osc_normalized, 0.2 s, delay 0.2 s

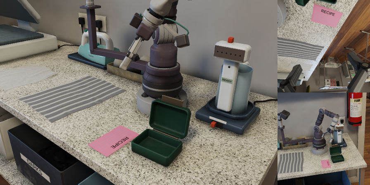R 218 43 227, 20 -48 -85, 85 51 -9, 92. Camera 647 441 417, -69 -58 -43, -64 77 0

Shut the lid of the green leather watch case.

[-0.037, 0.073, -0.039, 0.125, 0.065, 0.000, -1.00]
